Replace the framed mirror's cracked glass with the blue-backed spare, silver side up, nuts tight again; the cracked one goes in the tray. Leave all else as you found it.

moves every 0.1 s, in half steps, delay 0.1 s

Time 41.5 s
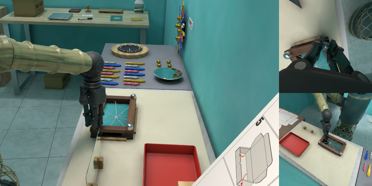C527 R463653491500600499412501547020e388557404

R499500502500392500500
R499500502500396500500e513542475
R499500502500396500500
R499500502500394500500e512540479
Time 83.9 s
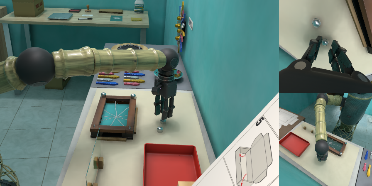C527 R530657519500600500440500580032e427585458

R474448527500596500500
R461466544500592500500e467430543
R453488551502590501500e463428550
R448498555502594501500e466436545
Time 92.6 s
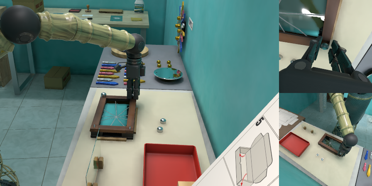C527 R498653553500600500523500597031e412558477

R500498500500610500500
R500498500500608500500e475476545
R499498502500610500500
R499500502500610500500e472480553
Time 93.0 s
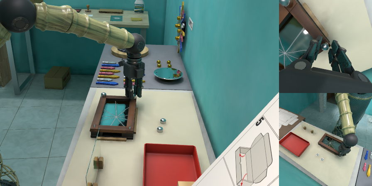C527 R498653553500600500588500548031e407552487

R500500500500610500500
R500500500500608500500e471486555
R500498500500584500500
R500498500498540499500
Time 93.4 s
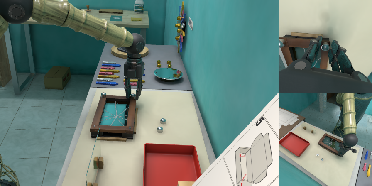C527 R498653553500600500594500467031e401548499

R501500498498484499484
R500500500500430500500e519508458
R501500498500400500500
R501500503500390500500
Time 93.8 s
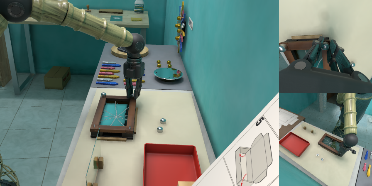C527 R498653553500600499596500473020e401549499

R501500503500388500500e530520439
R501500503502390501500
R501500503502388501500
R501500503500388500500e530528446
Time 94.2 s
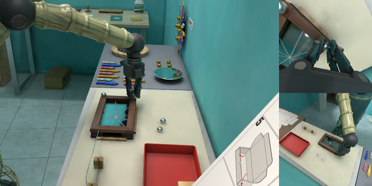C527 R498653553500600499585500553020e407552487

R501500503500390500500
R501500503502388501500
R501500503502388501500e528536454
R501500503500390500500
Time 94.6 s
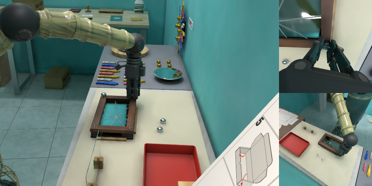C527 R498653553500600499517501598020e412558477

R501500503500390500500e526538462
R500500504502388501500
R501502503502388501500
R501502503500390500500e522538471
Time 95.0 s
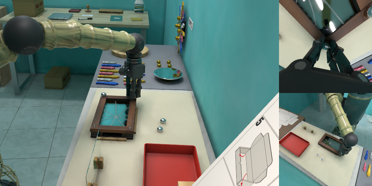C527 R498653553500600499438501579020e417565468

R501502503500388500500
R501502503502390501500e520538475
R501502503502394501500
R501502503500394500500e517536480
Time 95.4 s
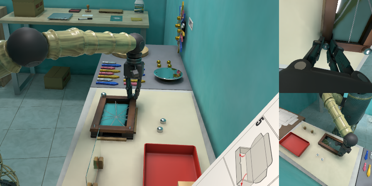C527 R498653553500600499402500518020e421573463

R501502503500394500500
R501502503500394500500e515534483
R501502503500392500500
R501502503502394501500e514534485
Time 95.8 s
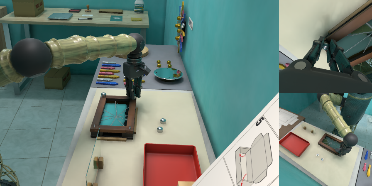C527 R498653553500600499418500442020e424579459

R501502503502394501500
R501502503500392500500e512532488
R501502503500408500511
R501502503500484500500e492478509
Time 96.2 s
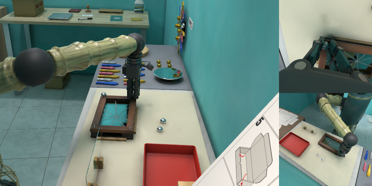C527 R498653553500600500485500401020e427586456

R501502503502562501500
R499494502501598498500
R500498500501604498500e487468513
R500500500500604500500
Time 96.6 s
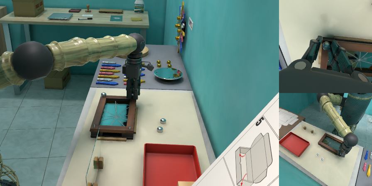C527 R498653553500600500469500405031e424580459

R500500500502604501500e486472515
R500498500501606498500
R500498500500606500500e484470518
R499498502500610500500
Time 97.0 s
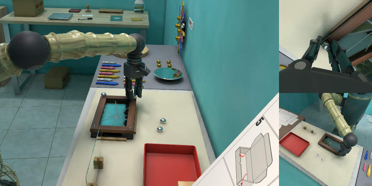C527 R499653553500600500410500455031e421573463

R500500500500610500500e484470523
R498498499500610500500
R500498500501610498500
R499498502500608500500e479466531
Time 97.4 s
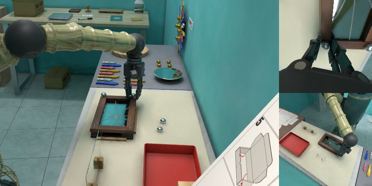C527 R498653553500600500407500537031e418566468

R499498502502608501500
R500500500500608500500
R500500500500610500500e476472539
R499498502500610500500
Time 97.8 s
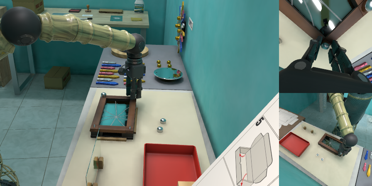C527 R498653553500600500465500594031e413558476

R500498500500608500500
R499498502500602500500e476476544
R499498502501592498500e484486526
R499502497500590500500
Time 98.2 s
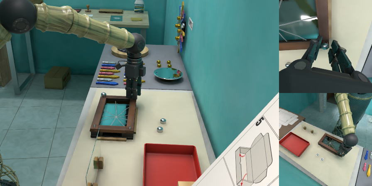C527 R498653553500600500545500589031e407553486

R500500500500598500500e480484541
R500498504500606500500
R499500502500608500500
R499500497500606500500e471488555
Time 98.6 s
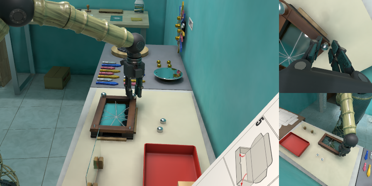C527 R498653553500600500594500534031e403550495

R498498499501598498500
R500498500501590498500e481496540
R500498500500560500500e494500517
hold
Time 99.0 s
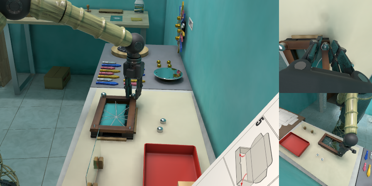C527 R498653553500600500592500460031e398548506

R500500500500504500500
hold
R500500500500498500484
R500500500500466500500
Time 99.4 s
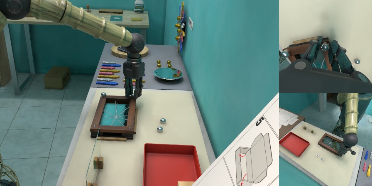C527 R498653553500600500587500451031e398548506

R498500499500422500500
R497500501500398500500e526508441
R500500500499392502500
R500500500499388502500e530518439
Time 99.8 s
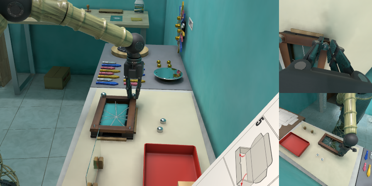C527 R498653553500600500600500497022e401548499

R500500500500388500504
R502500501500390500500
R502500501500390500500e530526443
R502500501502390501500
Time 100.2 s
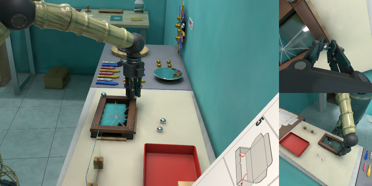C527 R498653553500600499568501573022e407552487

R504500500502390501500
R503500502500390500500e528532454
R503500502501390498500
R503500502503390499500
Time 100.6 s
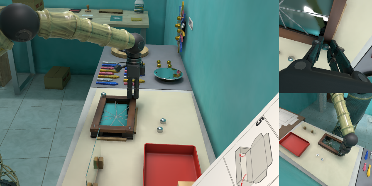C527 R498653553500600499492501600022e413558476

R504500505502390501500e523538462
R504500505500390500500
R502500504501390498500e522538467
R501500505503388499500
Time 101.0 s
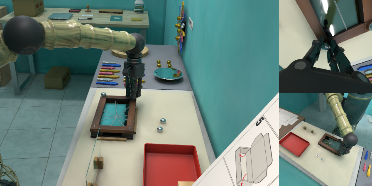C527 R498653552499600499428500569022e417565469

R501502505502388501500
R500502504500392500500e519536476
R500502504500394500500
R501502503502396501504e517534480
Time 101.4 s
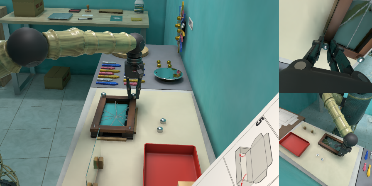C527 R498653553500600499402500482021e421573463

R501500503502396501500
R501500503500394500500e515534483
R501500503500394500500
R501502503502396501500
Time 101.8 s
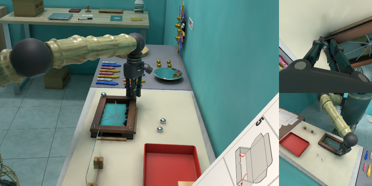C527 R498653553500600499436499423020e424580459

R501502503502396501500e513532487
R501502503500428500511e504510498
R501502503500508500500e489472514
R500500504503576499500
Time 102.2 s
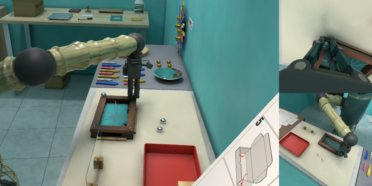C527 R498653553500600499511499401022e426584457

R499496502503602499500
R499498497500606500500e486470515
R500500500500604500500
R499500502500604500500
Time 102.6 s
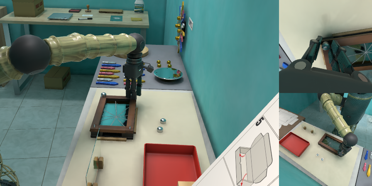C527 R498653553500600500446500416031e423576461

R499498502500608500500e485470521
R500498500500610500500
R500500500501608498500
R499498502501610498500e479464527
